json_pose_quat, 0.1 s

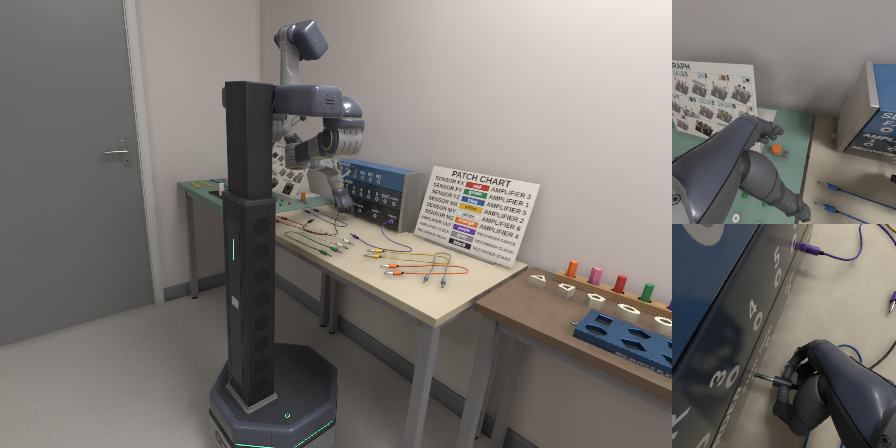R 493 176 33, 41 45 -79, -1 -87 -50, 1, tips 17 36 106, 19 59 107, 7 45 63, -10 44 55, -22 42 51. L 423 435 251, 10 -42 -90, -81 -57 18, 96, tips 15 12 123, 21 -106 124, 4 -106 125, -13 -107 122, -28 -104 102. Base. Camera -670 -1013 496, 65 70 -30, 74 -67 6
{"right": {"position": [0.493, 0.176, 0.033], "rotation": [0.251, -0.944, 0.062, -0.203], "gripper": 0.001, "thumb": [0.017, 0.036, 0.106], "index": [0.019, 0.059, 0.107], "middle": [0.007, 0.045, 0.063], "ring": [-0.010, 0.044, 0.055], "little": [-0.022, 0.042, 0.051]}, "left": {"position": [0.423, 0.435, 0.251], "rotation": [0.172, 0.873, -0.433, 0.144], "gripper": 0.096, "thumb": [0.015, 0.012, 0.123], "index": [0.021, -0.106, 0.124], "middle": [0.004, -0.106, 0.125], "ring": [-0.013, -0.107, 0.122], "little": [-0.028, -0.104, 0.102]}, "base": [0.000, 0.000, 0.000]}

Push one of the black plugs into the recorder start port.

{"right": {"position": [0.497, 0.176, 0.034], "rotation": [0.246, -0.943, 0.081, -0.208], "gripper": 0.000, "thumb": [0.019, 0.045, 0.102], "index": [0.020, 0.050, 0.103], "little": [-0.021, 0.041, 0.051]}}
